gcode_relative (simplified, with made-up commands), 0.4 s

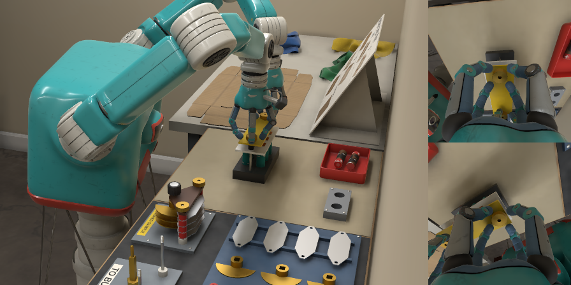R 388 -40 919, 0 0 -100, -100 -3 0, 36, tips 0 -25 123, 25 0 123, 0 25 124, -25 0 123. L 419 93 921, 0 1 -100, 88 47 0, 36, tips 0 25 123, 25 0 123, 0 -25 123, -25 0 123. Base. Camera 401 -1384 1536, -7 90 -43, 100 8 1

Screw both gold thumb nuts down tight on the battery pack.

T1 G91 G1 X-0.7 Y-0.1 Z-1.1 A0.5 B0.1 C50.7 S25.0
T1 M100 (thumb) 0.0 5.9 0.1
T1 M100 (index) -5.1 0.0 0.1
T1 M100 (middle) 0.0 -6.1 -1.0
T1 M100 (ring) 4.1 0.0 0.1
T2 G91 G1 X0.6 Y0.0 Z-1.8 A0.1 B-0.2 C50.5 S28.2
T2 M100 (thumb) 0.0 -4.1 0.0
T2 M100 (index) -4.1 0.0 0.0
T2 M100 (middle) 0.0 4.8 -0.1
T2 M100 (ring) 4.9 0.0 -0.1
